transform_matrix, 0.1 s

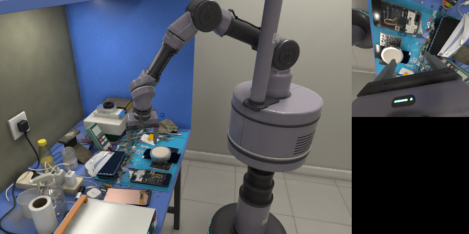R 241 486 875, 23 -6 -97, 32 95 1, 94. Camera -590 874 1474, 74 -49 -47, -55 -84 1
matrix: -0.920 0.315 0.234 0.241 0.309 0.949 -0.065 0.486 -0.243 0.013 -0.970 0.875; gripper: 0.094

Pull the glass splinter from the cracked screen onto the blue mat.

matrix: -0.918 0.244 0.313 0.240 0.232 0.970 -0.077 0.486 -0.322 0.002 -0.947 0.889; gripper: 0.110
